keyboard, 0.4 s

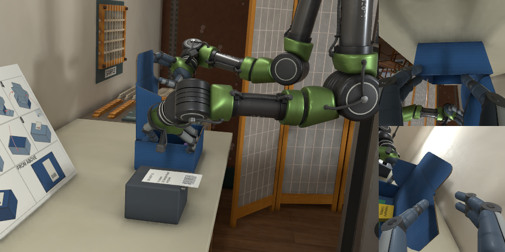R -89 179 1390, -66 -2 -75, -53 -70 48, 50, tips 0 -34 146, 12 33 147, -12 33 147. L -25 321 1119, 12 66 74, -97 -8 22, 75, tips 0 47 146, 12 -46 146, -12 -46 147. Base. Camera 1209, 1 24 97, 100 -6 0

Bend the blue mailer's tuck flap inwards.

R> a2 f1 s1 L> x3 middle 0 1 0
